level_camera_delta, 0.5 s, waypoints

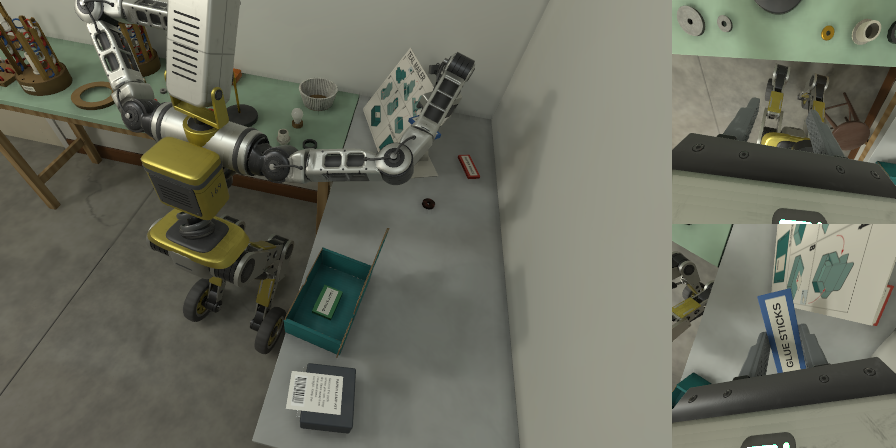R 313 649 895, -12 97 20, 87 0 50, 38. L -340 667 1019, 0 100 0, 92 0 -38, 63. Base. Camera 907, 6 79 61, 100 -7 0

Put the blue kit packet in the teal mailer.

R364549574503486502496 L500500500 B500500500
